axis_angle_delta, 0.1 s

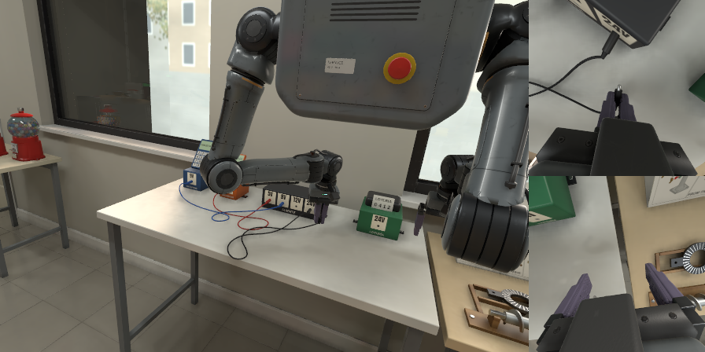R 246 -236 915, 21 0 -98, 0 -100 0, 94. L 299 107 851, 9 4 -100, 38 -93 0, 11. Base. Camera -631 -61 1284, 88 37 -30, 40 -91 7

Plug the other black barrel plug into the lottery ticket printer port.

right position: 0.0 0.0 0.0
left position: 0.0 -5.3 0.1; rotation: -0.03 0.04 -1.00 6.0; gripper: 0.0
base: 0.0 0.0 0.0
